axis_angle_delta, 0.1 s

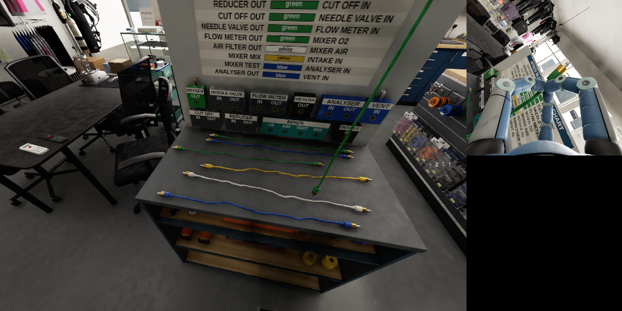R 450 32 663, 52 84 16, 68 -52 51, 0, tips 0 -6 134, 7 4 128, -3 10 134. Base. Head 12 44. Camera 64 227 543, 71 15 -69, 21 -98 0

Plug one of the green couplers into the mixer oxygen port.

position: 0.0 0.0 0.0; gripper: 1.5; thumb: 0.0 2.0 -1.8; index: -1.6 -0.9 -1.5; middle: 2.2 -2.1 -2.8
base: -0.2 3.2 0.1
